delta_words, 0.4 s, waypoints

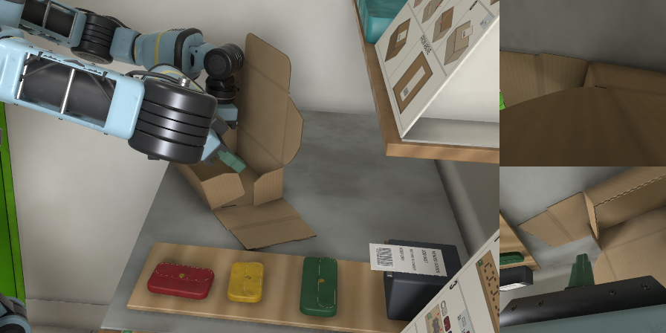R 2 576 1208, 66 69 30, -31 -11 94, 0. L -51 678 1489, -8 100 -3, 35 0 -94, 2. Base. Camera 694, 2 43 90, 100 -4 0

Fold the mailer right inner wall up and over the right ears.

R left 27 down 35 near 69 tipnear 3 cw 3 tipright 8 L left 2 down 14 tipnear 1 tipleft 1 close 2 B500500500
